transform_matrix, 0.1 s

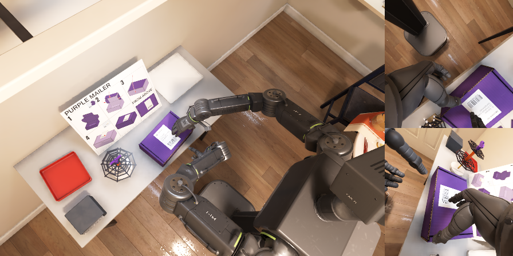R 530 -75 122, -8 -16 -98, 44 88 -18, 81, tips 12 -9 103, 17 86 105, 3 93 105, -11 89 103, -23 84 88. L 431 -13 134, 83 6 -56, 56 -9 82, 52, tips 12 -7 105, 17 -72 105, 4 -72 105, -10 -71 102, -24 -75 92. Base. Camera 382 293 1194, 11 -35 -93, -76 -64 15
right matrix: -0.894 0.441 -0.081 0.530 0.449 0.879 -0.163 -0.075 -0.001 -0.182 -0.983 0.122; gripper: 0.081; thumb: 0.012 -0.009 0.103; index: 0.017 0.086 0.105; middle: 0.003 0.093 0.105; ring: -0.011 0.089 0.103; little: -0.023 0.084 0.088
left matrix: 0.000 0.561 0.828 0.431 0.994 -0.090 0.062 -0.013 0.109 0.823 -0.557 0.134; gripper: 0.052; thumb: 0.012 -0.007 0.105; index: 0.017 -0.072 0.105; middle: 0.004 -0.072 0.105; ring: -0.010 -0.071 0.102; little: -0.024 -0.075 0.092
base: 0.000 0.000 0.000

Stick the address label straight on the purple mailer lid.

right matrix: -0.894 0.447 -0.035 0.506 0.448 0.891 -0.074 -0.106 -0.002 -0.082 -0.997 0.158; thumb: 0.012 -0.010 0.103; index: 0.017 0.088 0.104; middle: 0.003 0.091 0.105; ring: -0.011 0.090 0.103; little: -0.024 0.087 0.086
left matrix: -0.001 0.560 0.829 0.430 0.994 -0.091 0.063 0.014 0.110 0.824 -0.556 0.138; gripper: 0.060; thumb: 0.012 -0.003 0.105; index: 0.017 -0.075 0.105; middle: 0.004 -0.076 0.105; ring: -0.010 -0.075 0.102; little: -0.023 -0.077 0.090
